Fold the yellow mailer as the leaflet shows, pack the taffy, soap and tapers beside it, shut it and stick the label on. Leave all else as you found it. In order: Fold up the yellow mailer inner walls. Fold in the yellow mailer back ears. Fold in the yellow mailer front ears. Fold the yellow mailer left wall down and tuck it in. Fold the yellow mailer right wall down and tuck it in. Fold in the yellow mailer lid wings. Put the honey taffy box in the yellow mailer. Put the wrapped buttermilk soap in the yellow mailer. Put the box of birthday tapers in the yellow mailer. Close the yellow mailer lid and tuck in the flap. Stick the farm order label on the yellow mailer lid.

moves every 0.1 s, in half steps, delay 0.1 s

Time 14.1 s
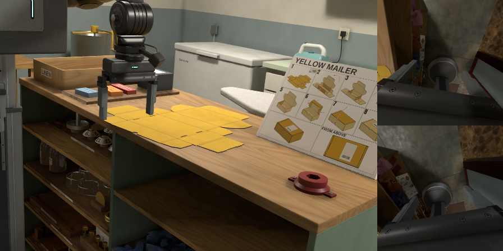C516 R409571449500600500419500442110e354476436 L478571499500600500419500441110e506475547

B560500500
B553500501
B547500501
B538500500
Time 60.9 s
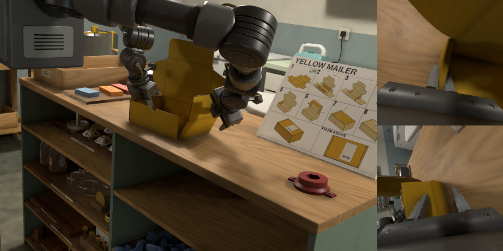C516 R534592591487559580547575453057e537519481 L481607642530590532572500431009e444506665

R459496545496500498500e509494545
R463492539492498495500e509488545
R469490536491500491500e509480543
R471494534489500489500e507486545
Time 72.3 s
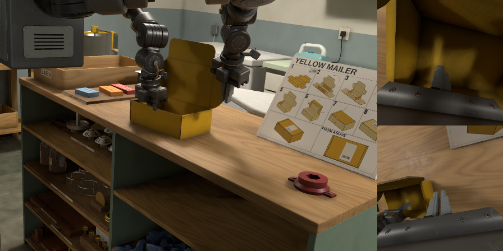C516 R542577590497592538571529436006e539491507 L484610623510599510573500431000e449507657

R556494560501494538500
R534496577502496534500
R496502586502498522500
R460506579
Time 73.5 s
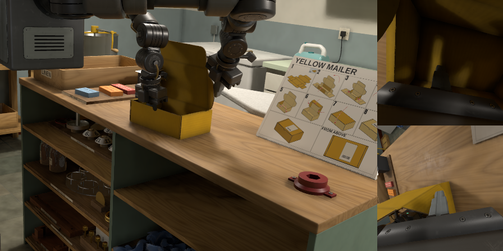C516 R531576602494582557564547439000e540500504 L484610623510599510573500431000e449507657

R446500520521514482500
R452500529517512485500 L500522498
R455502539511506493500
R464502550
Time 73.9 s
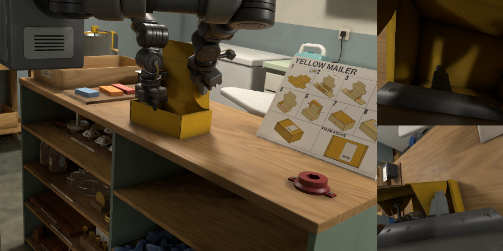C516 R522576607508575566564547439000e540504506 L484610622509599510572500431000e449507657

R474502556e495496562
R488502559
R502504560
R510504557
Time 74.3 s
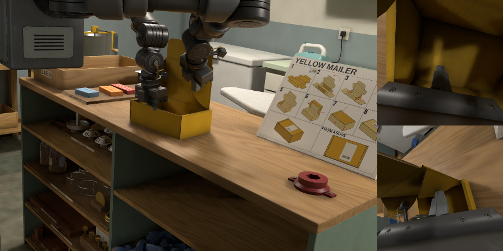C516 R518576615508575566564547439000e539503515 L484610622509599510573500431000e449507657

R519504547500500500500
R523502538
R518502523
R511502511
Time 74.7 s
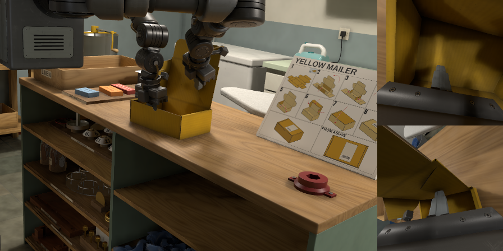C516 R521576624507575566564547439000e538504522 L484610622510599510573500431000e449507657

hold
hold
R480492470
R459480437
R446472412498500500500e508466444
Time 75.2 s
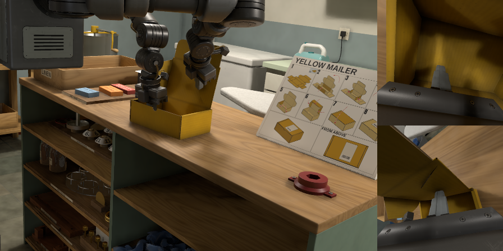C516 R520575623508575566564547439000e538504522 L484610622510599510573500431000e449507657

R457474405494498502500e508462446
R487482401486496501500e504450440
R523490399476494500500e503454430 L500514498
R559498406472492500500e499456432 L500470498
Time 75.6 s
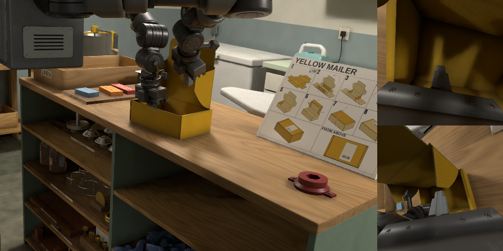C516 R512570605507577564565545438000e540497511 L484610622510599510573500431000e449507657

R579504414470492500500 L498420498
R586506416470492500500 L498374498
R584502418470492500500 L482366497500498500500e483396511
R582502418472494500500 L449396510502490500500e472414522
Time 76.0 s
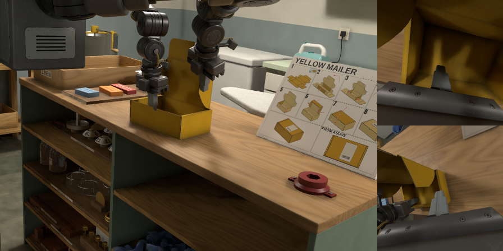C516 R527570586504588547568532434000e539489496 L484594622510599510573500431000e447493659

R580502426474494498500 L416436530502478500511e459442541
R554506450482496499500 L395472561504464500500e448452550
L396484585504452500523e437454560
R502502498 L398490603504446502500e427464565
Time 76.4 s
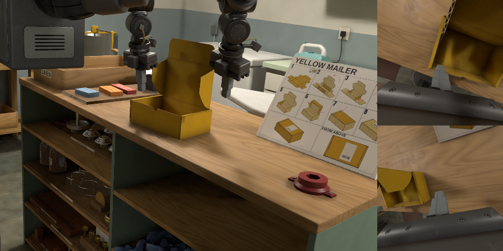C516 R540570574503594534571522433000e538486492 L471582627509599513581500441000e441484665

L404492609504444502520
L421496619506444502500
L441500626506444500511
L458502633506446500500
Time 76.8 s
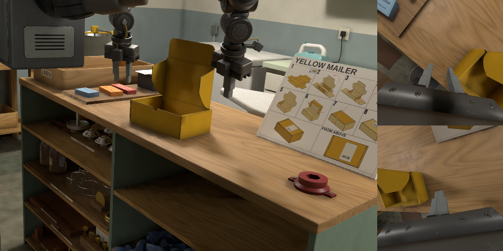C516 R540571573503594533571521433000e538486492 L453580647503598517596502473035e426479679

L464502636506446500511e414504552
L466502636506446500500e423504540
L466502634506446500512e427504535
L466504634506446500500
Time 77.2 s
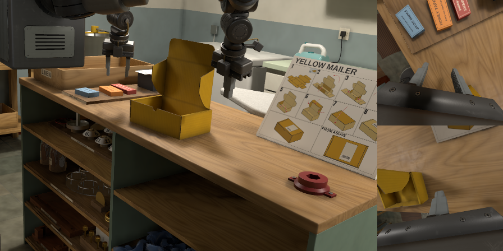C516 R540571573503594533571521433000e538486492 L446581674496598521599502510057e408480690

L468506634506446500500
L466516632506446500500
L469522624508448501500
L478518583506466500500
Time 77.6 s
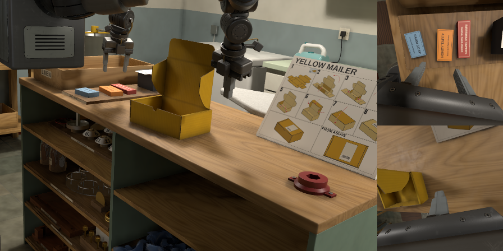C516 R540571573503594533571521433000e538486492 L438583702487597520587502549069e396485696

L491508535
hold
hold
hold
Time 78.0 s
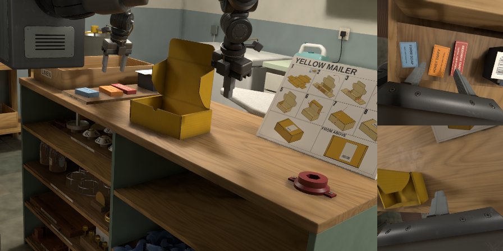C516 R540571573503594533571521433000e538486492 L436584710484597521581501558069e396487696

hold
hold
R498498498 L498500500
hold
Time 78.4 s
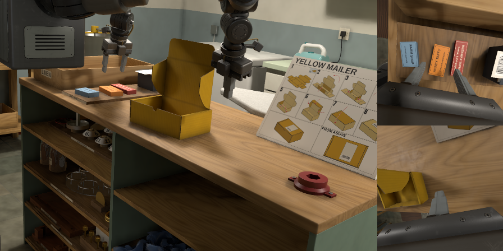C516 R540571574503594533571521433000e538486492 L436585710484597521582501558069e396487696

L496498498
L498500500
hold
hold
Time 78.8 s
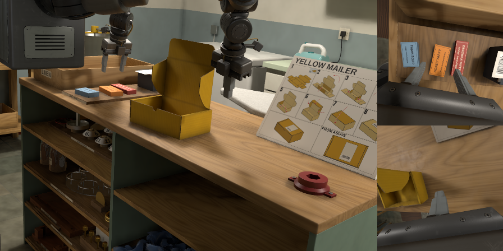C516 R540570573503594533571521433000e538486492 L436584710484597521582501558069e395486696

L505536492e514516499
L507570486e522538500
L505590488500500500500e526558500
R500500500 L502584496e512568503
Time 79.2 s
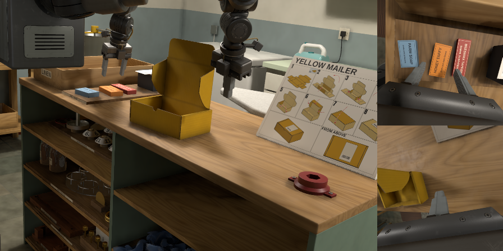C516 R540570573503594533571521433000e538486492 L437593708484597521582501558069e399493696

L500568500e502558504
L498550500
L500524500
hold
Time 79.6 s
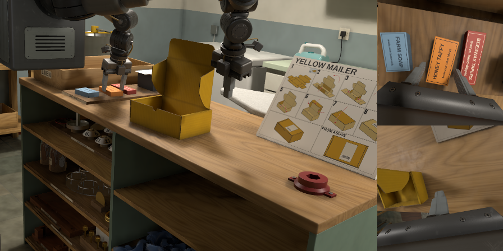C516 R540570573503594533571521433000e538486491 L437604708484597521581501558069e400501696

hold
L500500500500500500497
hold
L498500500
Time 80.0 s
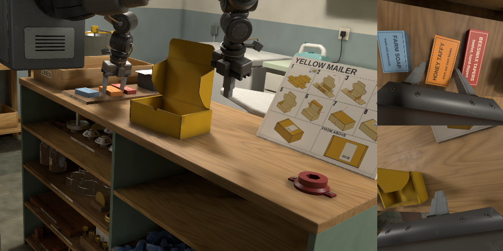C516 R540570573503594533571521433000e538486491 L437606708485597521582501558069e400502696

L498500498500500500497
hold
L500500500500500500497
hold
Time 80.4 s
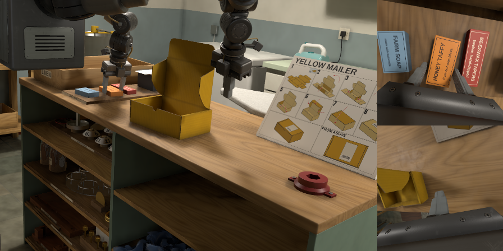C516 R540570573503594533571521433000e538486491 L437606708485597521582501558060e400502696

L500500500500500500497
hold
L500498500500500500497
hold
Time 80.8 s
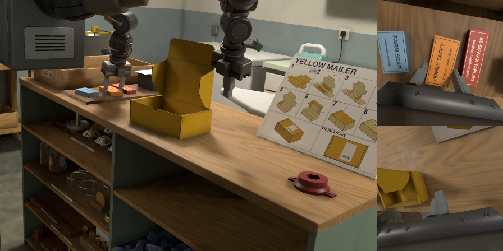C516 R540570573503594533571521433000e538486491 L437606708485597521582501558057e400502696

hold
L500496500
L500482500
L500460500
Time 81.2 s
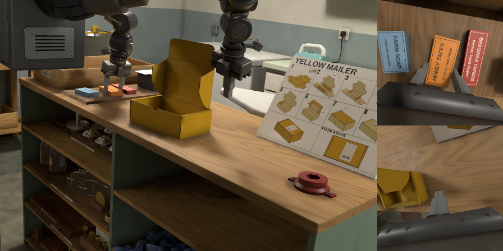C516 R540570573503594533571521433000e538486491 L437605708485597521582501558056e400502696

L500426500500500500497
L500404498
L500426498
L500464498
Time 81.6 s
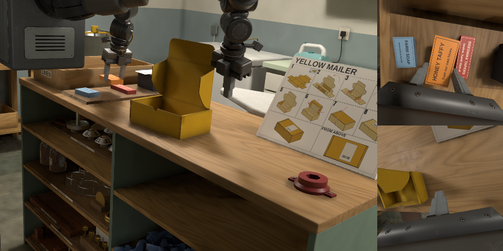C516 R540570573503594533571521433000e538486491 L437591708485597521582500558056e397494697

hold
hold
hold
L498500500
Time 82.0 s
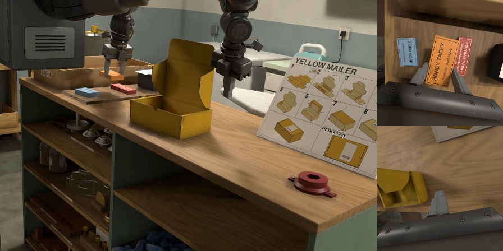C516 R540570573503594533571521433000e538486491 L437589708485597520582501558055e396492697

hold
hold
hold
L506468472500508500500e500470496
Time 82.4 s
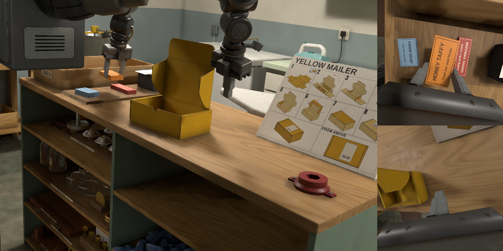C516 R540570573503594533571521433000e538486491 L437589708485597521582501558055e396492697

L510440441500518500500
L519444403502532498500e519440483
L521478379502542500500e544458477
L524500365500548502500e564474471
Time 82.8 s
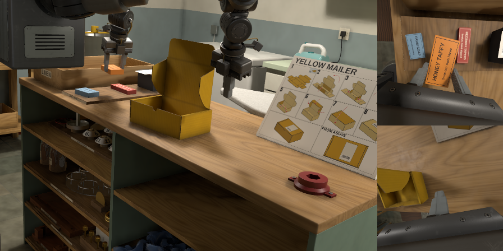C516 R539570573503594533571521433000e538486492 L440581692489597524591499542055e400483694

L524506363498548502500e573488467
L526508364498548500500
L524506363498548500500
L528506362500548500500
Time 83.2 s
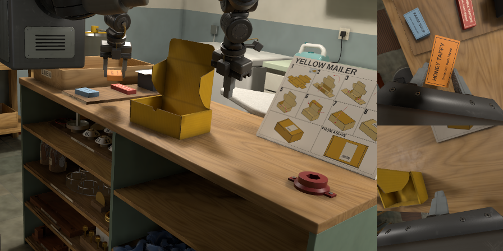C516 R540570573503594533571521433000e538486492 L445583666497597526599500511055e415482687

L536504364500548500500e615482414
L553504374500548500500e611476402
L573502385498548500500e595482403
L590502394498548500500
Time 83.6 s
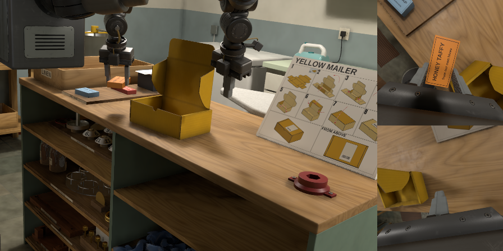C516 R540570573503594533571521433000e538486492 L454583642505597526598500478055e436479669

L599502403498548500500
L601502407500548500500
L603500405500548500500
L605500405500546500500e550508415
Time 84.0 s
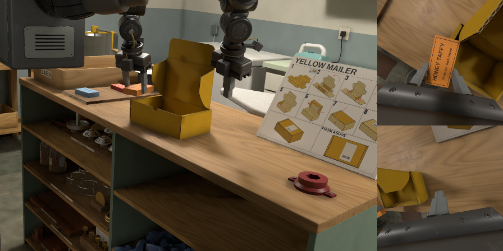C516 R540570573503594533571521433000e538486492 L473584623513597522586501449055e449481653

L609498412500544498500e541514427
L617498434500530498500
L619502461
L597516487
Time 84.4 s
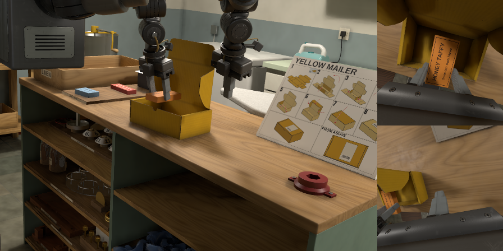C516 R540570573503594533571521433000e538486492 L493584609517597519573501432055e455483642

L562536501
L530556506
L510570507e508574505
L500576504
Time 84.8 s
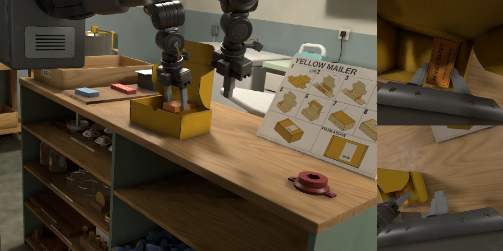C516 R540570573503594533571521433000e538486492 L504593608517597519573501432055e459494635

L498576504e504576506
L500564502e500558500
L498548500500500500514
L498526500
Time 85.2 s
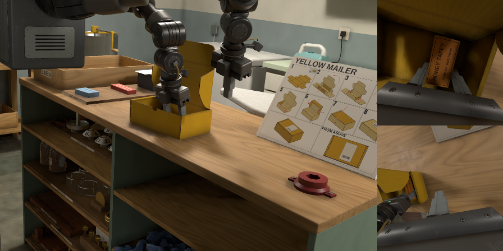C516 R540570573503594533571521433000e538486492 L504606609517597519573500432055e459505635

hold
hold
hold
hold
hold
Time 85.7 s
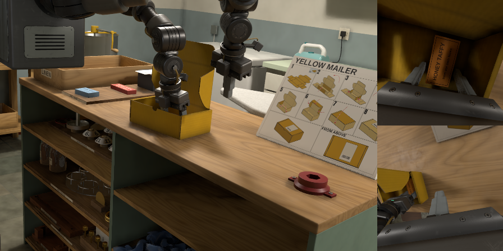C516 R540570573503594533571521433000e538486492 L504608609517597519573501432069e460507635

hold
L500498500
hold
L500498500
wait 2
L498452500
L496404500
L482376499
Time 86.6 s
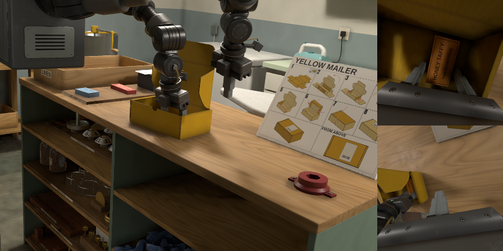C516 R540570573503594533571521433000e538486492 L504605609517597519573501432069e459506635

L458390497e482412529
L425424509e475414534
L400458525500496500500e468430548
L390484552500480500500e464446556
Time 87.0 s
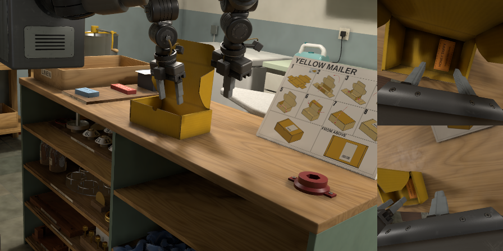C516 R540570573503594533571521433000e538486492 L497584609518597519573500432069e456489641

L392492574500460502500e462456557
L397494589500448502500e457468563
L399494591500446502500e453480571
L399496591500446502500e446490576
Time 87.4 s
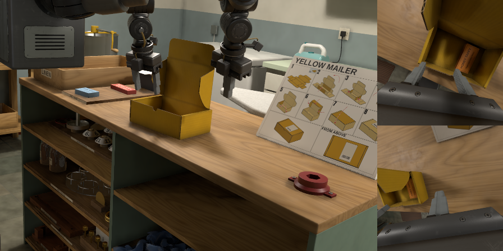C516 R540570573503594533571521433000e538486492 L476581621514597522586500448069e449479651

L401496591500444502497e442490576
L403498593500444502500e434492577
L405498597500444500500
L410500600500446500500
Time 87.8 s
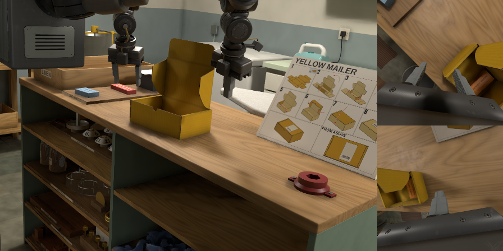C516 R540570573503594533571521433000e538486491 L458580638505597525598500482066e438477666

L416500600500448502500
L420500604500446502500
L422500605502446502500e397500567
L424500605502448500500e391500558
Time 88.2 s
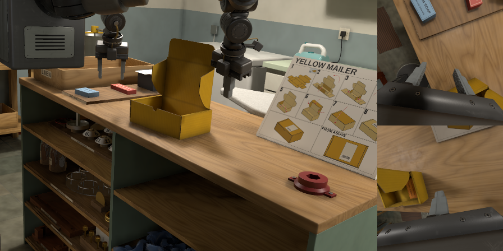C516 R540570573503594533571521433000e538486491 L441580658495597525598500518066e420478683

L424502605502448500497e386502554
L424504605500446500497e382510548
L424506603500446502500e391516538
L422514603500446502500e393522532
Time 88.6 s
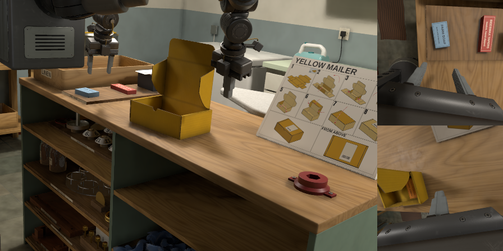C516 R540570573503594533571521433000e538486491 L425581681486597521583500556063e392479696

L429520595502452500500e408522523
L453516563502468500500
hold
L500500502
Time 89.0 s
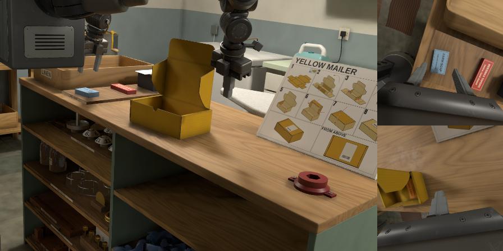C516 R539570573503594533571521433000e538486491 L413584696480597516565501576063e380483699

hold
hold
hold
L500538500500500500503
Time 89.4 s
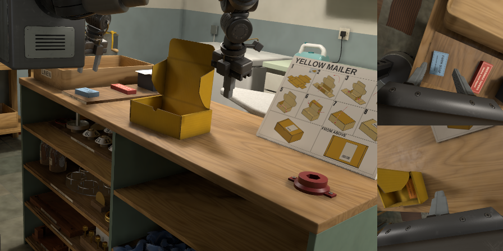C516 R540570573503594533571521433000e538486491 L413584696480597517565500576063e380483699

L500574498
L500594496e519572509
L502584498e514572507
L500568500
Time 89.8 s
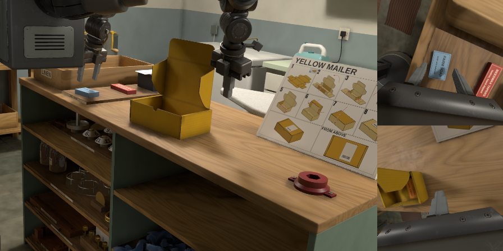C516 R540570573503594533571521433000e538486492 L413595696479596517565501576063e383490700

L498548500500500498500
L498526500e498522502
Le494514502
L502500500
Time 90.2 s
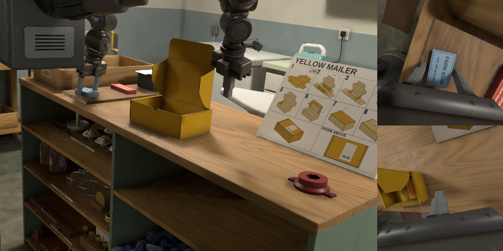C516 R540570573503594533571521433000e538486491 L413606696480597516565501576066e384499700

L500500498500500500497
hold
hold
L500498500500500500497
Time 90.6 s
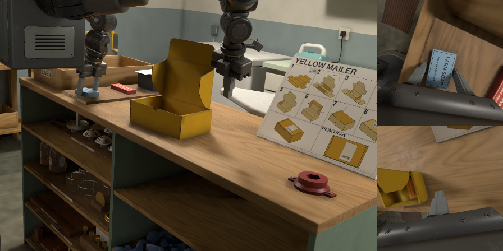C516 R540570573503594533571521433000e538486492 L413606696480597517564500576063e384500700

hold
L500500500500500500497
hold
L500500500500500500497
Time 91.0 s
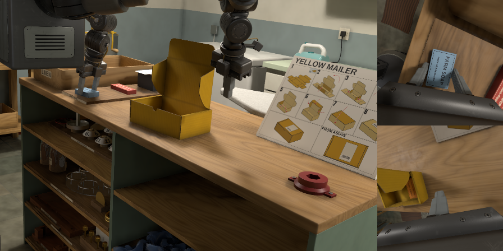C516 R540570573503594533571521433000e538486492 L413606696480597517564500576057e384500700

hold
L500500500500500500497
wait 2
L500496500
L500482500
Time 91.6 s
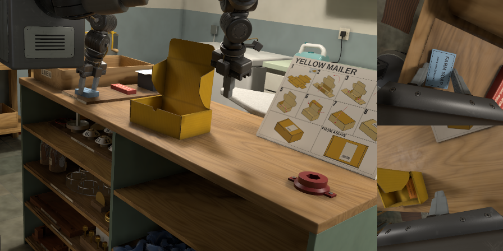C516 R540570573503594533571521433000e538486492 L413606696480597516564500576054e384500700

L500460500
L500426500
L500404500
L500424500
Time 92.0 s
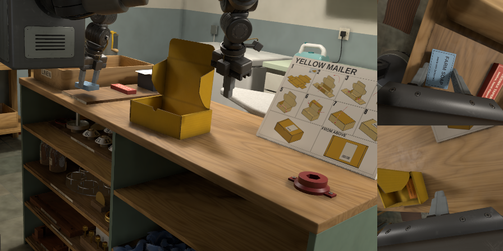C516 R540570573503594533571521433000e538486492 L413594696480597517564500576054e380493700

hold
L498496500
hold
hold
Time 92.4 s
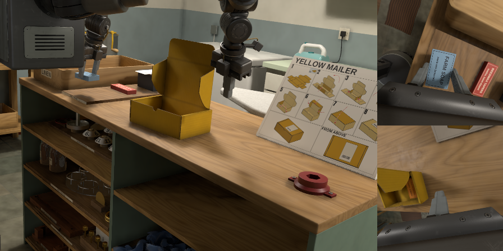C516 R540570573503594533571521433000e538486491 L413589696480597516565500576054e379490700

hold
hold
L500500498
hold
